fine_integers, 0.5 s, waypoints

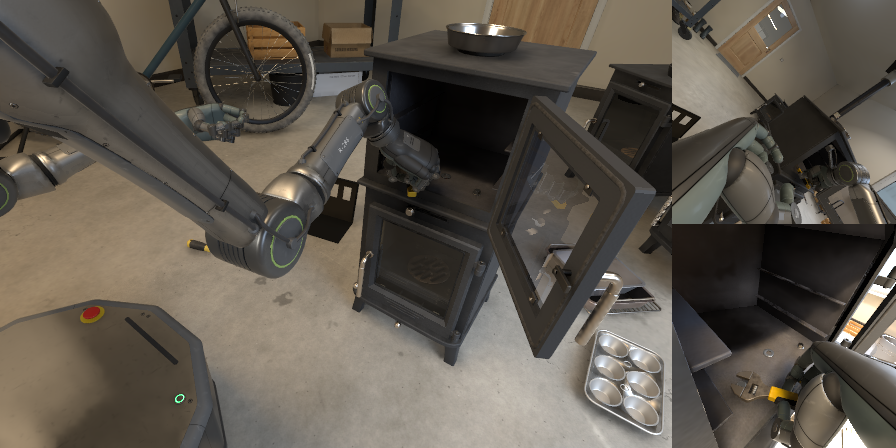R 753 -301 505, 30 12 -95, 41 -91 1, 4, tips 20 38 127, 22 68 130, 7 54 75, -12 51 66, -26 50 60. L 580 72 602, 0 -100 0, -100 0 1, 19, tips 20 -30 128, 20 -82 130, 7 -51 88, -12 -48 78, -26 -47 71. Camera 56 -580 921, 66 46 -59, 59 -81 3
75324,-30110,50516,-29741,-6469,-4939,436,1961,3845,12666,2206,6754,12958,745,5367,7462,-1190,5132,6627,-2592,5006,6045,58038,7206,60248,12131,-12055,12049,1922,2018,-2964,12805,2025,-8195,12952,747,-5139,8811,-1180,-4775,7847,-2574,-4675,7067

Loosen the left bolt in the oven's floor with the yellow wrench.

75267,-29977,50403,-29739,-6467,-4938,0,2322,5905,11582,2674,4580,11374,747,5303,7383,-1205,5136,6603,-2567,4958,6023,58038,7214,60242,12134,-12055,12047,1960,2004,-2958,12805,1993,-8178,12933,749,-5139,8786,-1188,-4753,7774,-2552,-4662,6993
